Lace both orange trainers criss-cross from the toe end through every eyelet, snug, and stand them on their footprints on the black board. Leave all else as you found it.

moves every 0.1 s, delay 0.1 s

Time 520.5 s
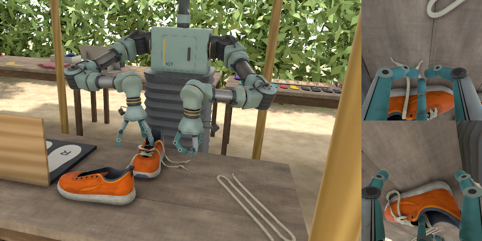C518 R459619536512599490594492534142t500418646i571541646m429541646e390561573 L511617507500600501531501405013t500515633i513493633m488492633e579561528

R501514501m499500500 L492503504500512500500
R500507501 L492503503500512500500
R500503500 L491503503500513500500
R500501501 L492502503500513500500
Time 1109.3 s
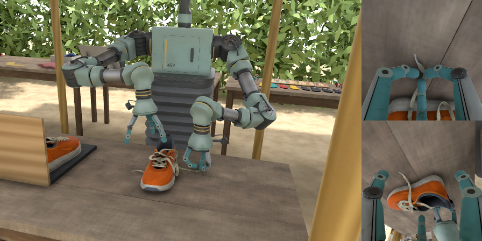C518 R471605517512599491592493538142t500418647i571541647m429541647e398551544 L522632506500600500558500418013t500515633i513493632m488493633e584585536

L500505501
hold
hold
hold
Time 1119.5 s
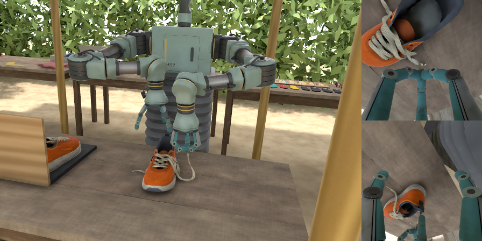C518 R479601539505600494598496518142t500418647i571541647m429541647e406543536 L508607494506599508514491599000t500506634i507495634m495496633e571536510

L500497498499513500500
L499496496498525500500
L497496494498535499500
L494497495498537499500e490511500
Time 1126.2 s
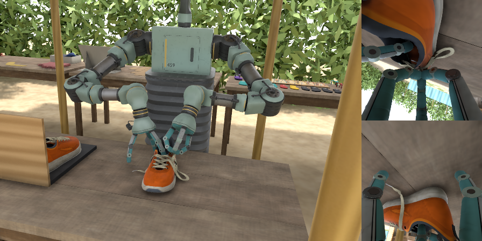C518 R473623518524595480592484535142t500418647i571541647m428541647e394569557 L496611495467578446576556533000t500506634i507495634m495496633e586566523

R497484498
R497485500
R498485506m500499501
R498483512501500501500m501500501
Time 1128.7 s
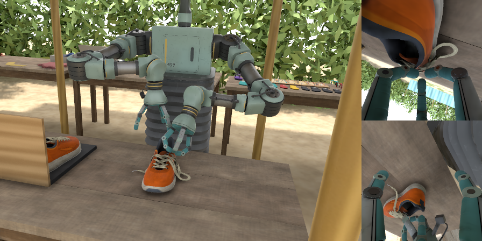C518 R478600537506600493598496521142t500418647i571541647m429541647e405543537 L496611495467578447576556533014t500515633i513492633m487492633e586566524

L506487502
L506477496
L505468491
L503471491
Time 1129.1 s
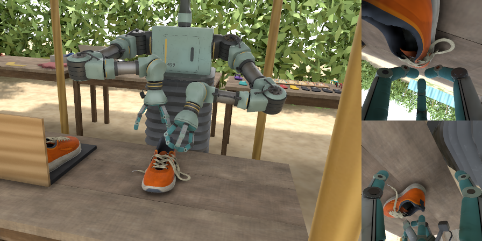C518 R478600537506600493598496521142t500418647i571541647m429541647e405543537 L498606494466577446576556533014t500515633i513492633m487492633e588564523

L501482495
hold
hold
L500499501
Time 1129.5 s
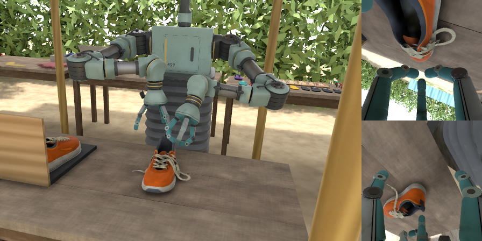C518 R478600537506600493598496521142t500418647i571541647m429541647e405543537 L499600492466578447576556533014t500515633i513492633m487492633e589559521

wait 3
Lt500503500i503498500m497499500
Lt500512500i510494500m490494500
Lt500517502i517490504m483490504
Lt500517508i522488514m479488514
Lt500526513i520489511m481489511
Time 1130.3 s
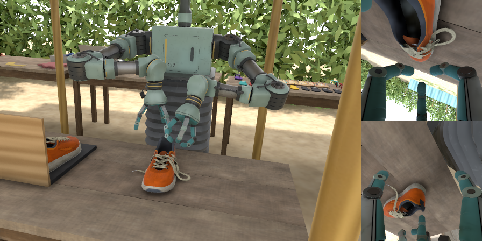C518 R478600537506600493598496521142t500418647i571541647m429541647e405543537 L499600492467578447576556533042t500529634i525485636m475485636e589559521

Lt500527510i522488507m478488507
Lt500529505i524486503m476486503
Lt500526501i526485501m474485501
Lt500520500i519489501m478487500
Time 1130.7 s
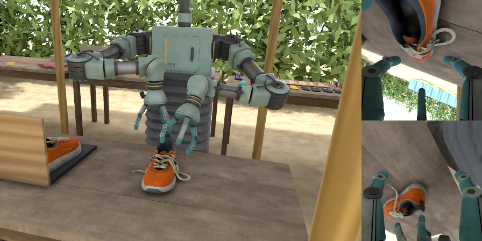C518 R478600537506600493598496521142t500418647i571541647m429541647e405543537 L499600492467578447576556533109t500563648i554469647m446469647e589559521

Lt500511500i513492499
Lt500506500
R489499493500501499500 L506494505503500497500t500506499
R472499481501502497500 L515486510507500492500t500503499
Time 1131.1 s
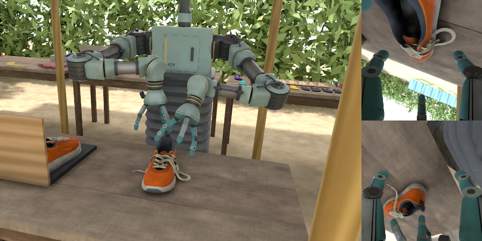C518 R478600537506600493598496521142t500418647i571541647m429541647e405543537 L499601492467578447576556533142t500580647i571459646m429459646e589559521

R457499468501503495500 L522479516510500487500
R451500460501503494500 L523477522512500484500
R455500454501503494500 L519479527513500483500
R463500448501503494500e479509521 L513482532514500483500
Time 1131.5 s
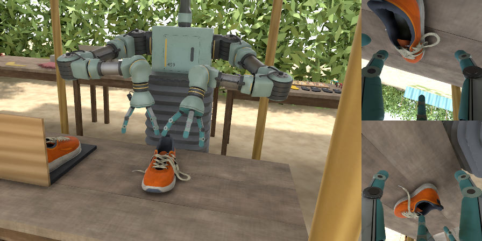C518 R465600526511599495598490518142t500418647i571541647m429541647e393545546 L506595497478587455583541538142t500582646i571459646m429459647e589549518

R477499442501503494500e496508506 L503488535514500483500
R491500439501503494500e512510493 L492495536514500483500
R507499439501503495500 L481502533513500483500
R520499441501503495500 L474506530513500483500
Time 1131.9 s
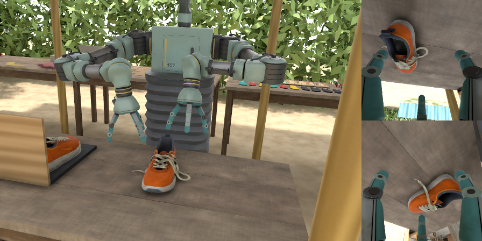C518 R457601507518598496598483514142t500418647i571541647m429541647e388547550 L508592509496595470589517543142t500582646i571459646m429459647e580535512

R532499445501503495500 L470509526513500484500
R540499449501503494500 L468511524514500484500
R546499453500503494500 L467513522514500484500
R550499457500503494500 L467514520514500484500
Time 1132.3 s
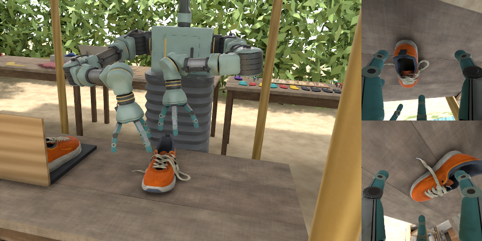C518 R466601488524597498597476510142t500418647i571541647m429541647e401549541 L498595518516597484590493543142t500582646i571459646m429459647e558528508

R543509469500503496500 L474522515511500488500e452515505
R529525484 L486533508e475530505
R514532497 L497535503e494536504
R506526502 L503527500e501528503
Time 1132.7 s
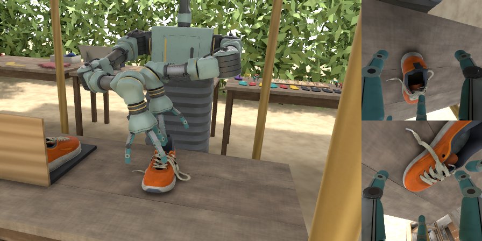C518 R479606477529596498596471507142t500418647i571541647m429541647e417551533 L490604523529596495588476542142t500582646i571459646m429459647e540531510

R503514502 L503515500e503518502
R502508501 L502509500
R502508501 L502508501500500500500
R502507500 L501507501
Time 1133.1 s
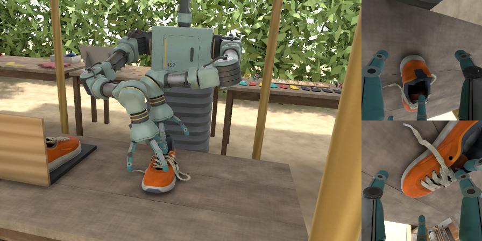C518 R480612477529596497596472507142t500418647i571541647m429541647e419556534 L491610522529596495588476542142t500582646i571459646m429459647e541538510

R502507500 L502507501
R502506501 L502507501
R502506501 L502507501
R502506501 L502507501
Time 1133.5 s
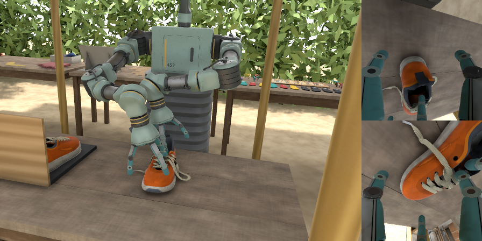C518 R480615477529596497596472507142t500418647i571541647m429541647e420557535 L491613522529596495588475542142t500582646i571459646m429459647e541540511

R502506501 L502506501
R502506501 L502506501
R501505501 L502505501
hold
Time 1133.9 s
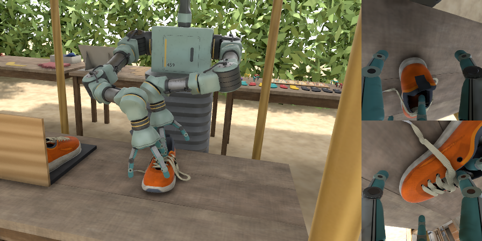C518 R481617477529596497596472507142t500418647i571541647m429541647e421559535 L492616522529596495588476542142t500582646i571459646m429459647e541542511

Lm501501500
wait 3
R501498502
R501497502 L501498499
R501496503 L501496498
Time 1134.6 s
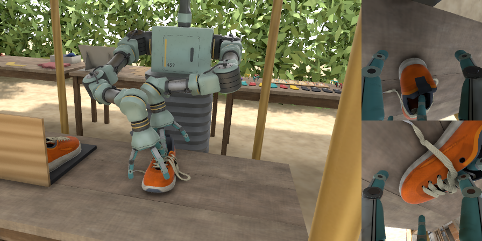C518 R481618477529596497596472507142t500418647i571541647m429541647e421559535 L492616522529596495588476542142t500582646i571459646m429459646e542543511

L501495497
R501495503 L500495497
L500496497
R501495503 L500496497
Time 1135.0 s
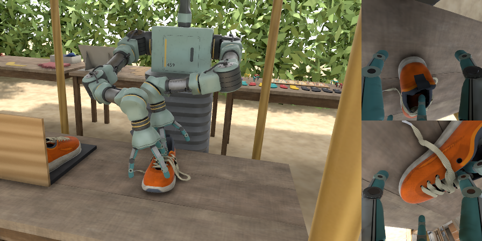C518 R481617477529596497596472507142t500418647i571541647m429541647e421559535 L492615521529596495588476542142t500582646i571459646m429460646e542542511

R501496504 L500497497
R501497506 L501498496m500499500
Lm499499500
L501498498m498498500
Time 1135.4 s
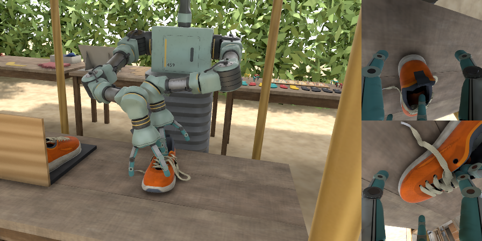C518 R481616478529596497596472507142t500418647i569540647m429541647e420559535 L492615520529596495588476542142t500582646i571459646m431461647e542542511

R500496502i504501498 L500497500500500501500
R500494502500499502500i505501498 L500495501500500502500m495497498
R499493502500499503500i507502498 L499494501500500503500
R499493503501500505500i507502497 L498495501500500504500m494496497
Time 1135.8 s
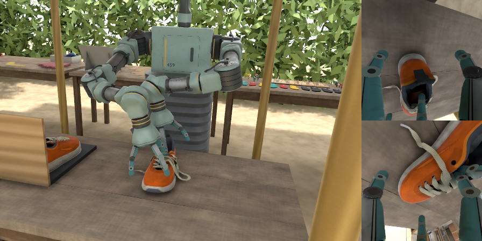C518 R481616479528596497596472507142t500418647i567540648m429541647e419558535 L492614520528596495588476542142t500582646i571459646m432461648e542541511

R498494503501500505500i508502497 L498496501500500505500
R498495504501500505500 L498496501500500505500m493496496
R498495503500499505500i510502496 L498496501500500505500e510509501
R498495503500499505500i510502496 L497496501500500505500m492495496e510509501
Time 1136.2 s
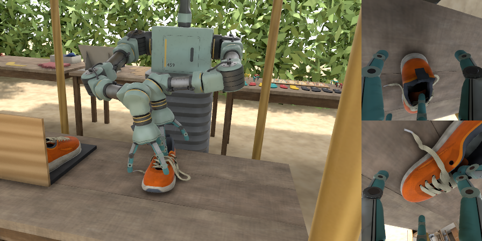C518 R480614479523597498597477506142t500418647i567540648m429541647e420556534 L491613520523597496589481542142t500582646i571459646m432461648e545542510

R497494503500499506500 L497496501500500506500
R497493504501500506500i511503495 L498494501500500507500m491494495
R498492504501500507500 L498493501501500508500m491494495
R498491503501499507500i512503495 L499492500500500507500m490494495
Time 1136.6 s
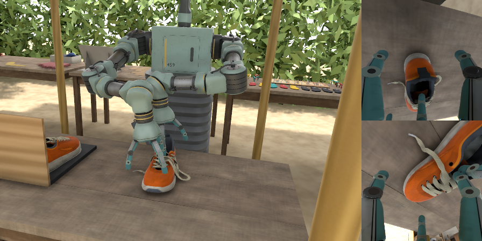C518 R478613479517599498598484507142t500418647i568540648m429541647e421553533 L490612521517598496590486542142t500582646i571459646m432460648e548544510

R499489504501499506500i512504495 L499491500500500506500
R500487504i512504494 L499488500m489494494
R500485504500499502500i513504494 L499486500500500502500
R500484504501499501500i513504493 L498484500500500501500m489494494
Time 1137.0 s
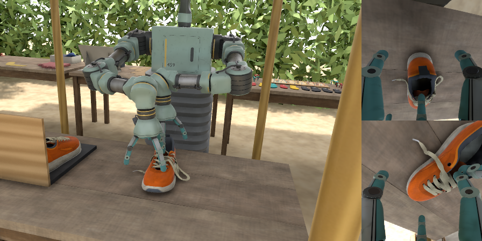C518 R478610479510600499599490506142t500418647i568540648m429541647e423550531 L489609521510599497591492541142t500582646i571459646m431460648e552544510

R498482504i514504493 L497482501500500501500m488494494
R497480505 L496480501m488494494
R496479506i515504493 L495479502m488493494
R496479506500499500500 L495479501
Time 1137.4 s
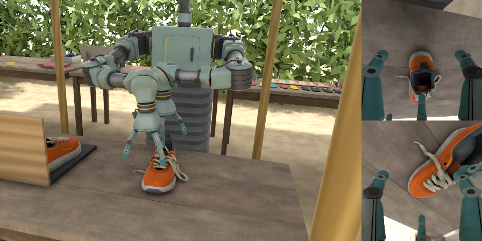C518 R477604480509600499599491506142t500418647i569540647m429541647e422546530 L488604522509600498591493541142t500582646i571459646m430460647e551539509

R497485506 L496484501
Ri516505492 Lm488493493
R500496504
Ri516505492
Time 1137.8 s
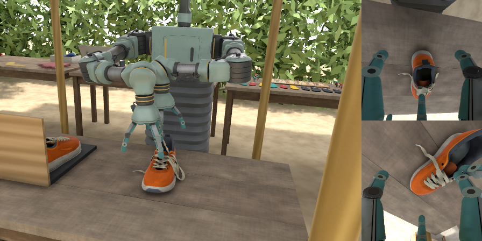C518 R475599481508600498599492506142t500418647i569540647m429541647e419542530 L486599522509600498591493541142t500582646i571459646m430460647e550535509

Ri516505492 Lm487492493
Ri517505492 Lm486492493
R501499504 L500499499
R496498507i517506491 L495498501
R491497510 L490496504
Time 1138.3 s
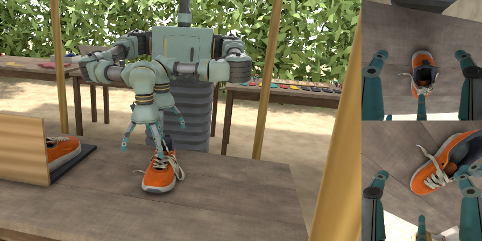C518 R475599480508600498599492506142t500418647i570541647m429541647e419542530 L486599523509600498591493541142t500582646i571459646m430459647e549534509

R487495513i518506491 L485495507m487492491e486501501
R484494514 L483494508e482502502
R481493515501500500500i518505491 L481493508499501501500m486492491e482500502
R477491515501501501500i517505490 L479492508499503501500e481497502
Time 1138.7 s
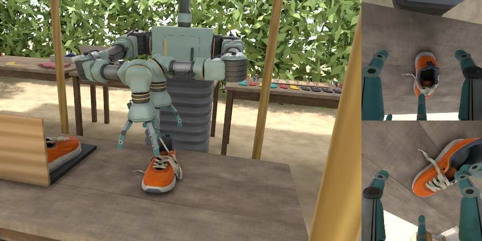C518 R471598483508600498599492506142t500418647i571541647m429541647e414542532 L482598525509600498591493541142t500582646i571459646m431460647e545534509

R475490516501502501500 L478490508500503502500m484491491e479497503
R473490516501503501500 L477490509500504501500e480498503
R473490516501503501500i518506490 L477489509500503502500m484490491
R473490516502503501500 L477490509499504502500
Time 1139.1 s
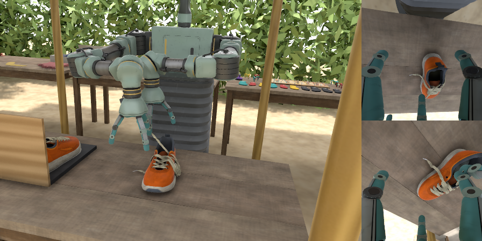C518 R463595487507600498600493503142t500418647i570541647m429541647e406539535 L475595529507600498592494538142t500582646i571459646m430460647e538532510

R473490517502503501500 L477490509499504502500
R473490517502503502500i518506490 L477490508500504502500
R472491517501503502500 L477491508500504502500m485490491
R473491517501503502500 L477491508500504502500
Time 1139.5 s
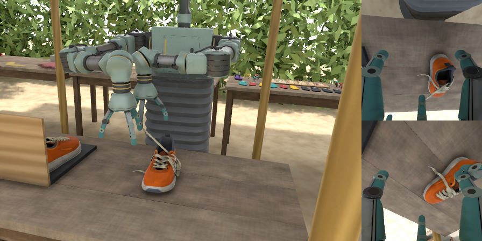C518 R453592491505600498600495498142t500418647i570541647m429541647e398536540 L467593533505600498594496534142t500582646i571459646m429460646e530531512

R472491517501503501500i519506490 L477491508500505502500
R473491517502503501500 L477491508500505502500e481504507
R473491517502503501500e480495516 L477491508499505502500
R474494517502503502500i520507490e482499516 L478494508499504502500
